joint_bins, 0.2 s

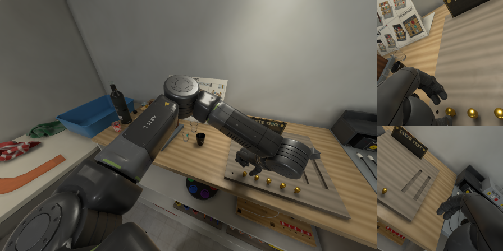R joints 124 82 -95 127 88 -72 32, 400 -302 233, 9 2 -100, 96 26 9, 72, tips 15 3 125, 24 90 126, 6 90 125, -10 40 66, -21 39 59. L joints 108 13 -109 105 74 -98 136, 455 55 76, 0 0 -100, -70 -71 0, 25, tips 15 -27 124, 24 -67 126, 6 -67 126, -10 -40 66, -21 -39 59. Torso joints 285. Base. Head 37 34. Camera 85 51 511, 63 50 -59, 60 -80 -3

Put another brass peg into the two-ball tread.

128 128 128 128 128 128 128 191 128 128 128 128 128 128 128 128 128 128 128 128 128 128 128 121 128 124 131 121 131 133 67 128 128 128 128 129 128 128 128 128 128 128 128 128 128 128 128 128 128 128 128 128
